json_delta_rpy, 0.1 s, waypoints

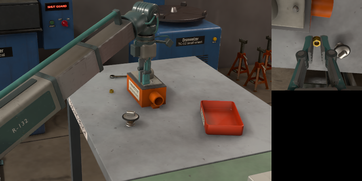R 656 382 117, 0 0 -100, 17 -99 0, 13. Base. Camera 197 -816 635, 31 86 -40, 94 -33 2

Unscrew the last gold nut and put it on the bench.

{"arm": {"position": {"x": -18.1, "y": -18.4, "z": -30.4}, "rotation": {"roll": -0.1, "pitch": 0.1, "yaw": 0.6}, "grip": 0.00}, "base": {"forward": 0.0, "left": -0.1, "turn_left": 0.0}}
